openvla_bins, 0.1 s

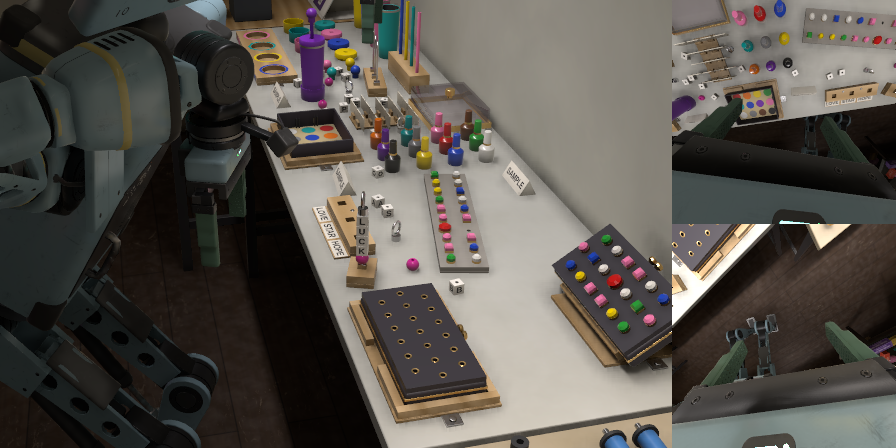R -136 8 1130, 0 87 50, -17 49 -86, 110. L 67 -365 1720, 0 87 50, -17 49 -86, 110. Base. Camera 827, 0 -87 -50

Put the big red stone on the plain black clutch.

128 128 128 128 128 128 255 128 128 128 128 128 128 255 131 115 127
